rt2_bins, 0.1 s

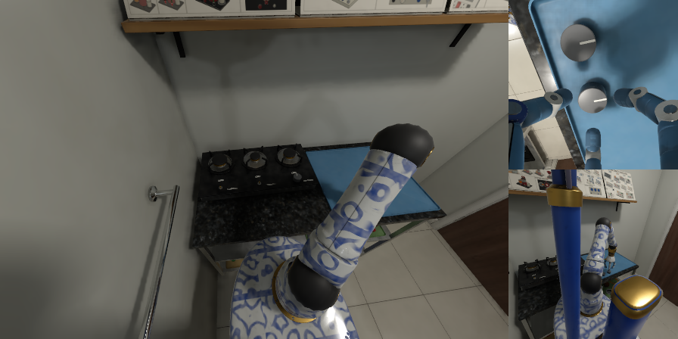R 333 -403 64, 0 0 -100, 74 -68 0, 51, tips 0 -33 146, 29 17 147, -29 17 147. Base. Camera 17 140 761, 64 -8 -76, -13 -99 0

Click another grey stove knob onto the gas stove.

0 128 127 124 128 128 128 164 128 128 128 128 128 128 128 128 128 128 128 128
